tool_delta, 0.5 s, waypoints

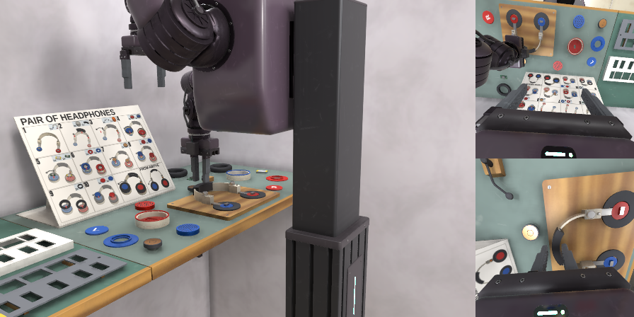R -114 317 1304, 1 100 0, 83 -1 -56, 27. L -246 34 1209, 0 100 0, -56 0 -83, 110. Base. Camera 375, 0 20 98, 100 1 0

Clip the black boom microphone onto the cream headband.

R596443475502504501500 L500500500500500500500 B500500500
